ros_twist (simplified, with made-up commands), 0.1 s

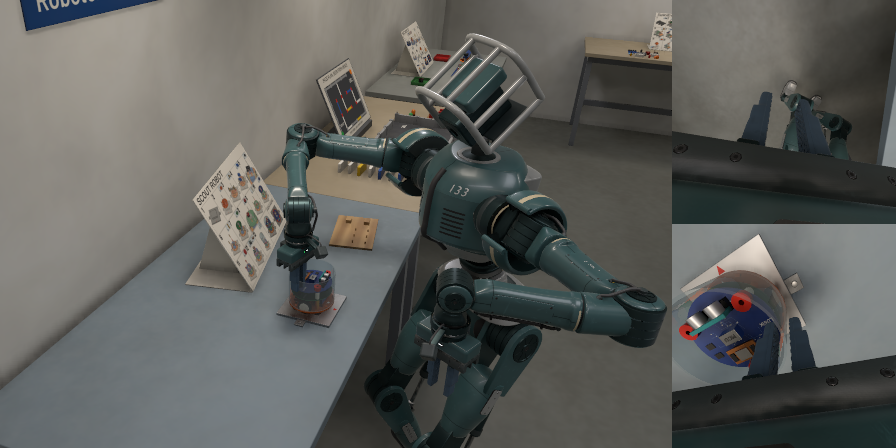R 436 -120 952, 0 0 -100, 87 49 0, 13. L 357 380 1022, 0 0 -100, 30 -95 0, 27. Base. Camera 932 1062 1819, -40 -79 -48, -90 43 4

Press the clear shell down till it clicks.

right_twist: {linear: {x: 0.000, y: 0.000, z: 0.000}, angular: {x: 0.00, y: 0.00, z: 0.00}}
right_gripper: {position: 0.013}
left_twist: {linear: {x: 0.000, y: 0.000, z: 0.000}, angular: {x: 0.00, y: 0.00, z: 0.00}}
left_gripper: {position: 0.027}
cmd_vel: {linear: {x: 0.000, y: 0.000}, angular: {z: 0.00}}
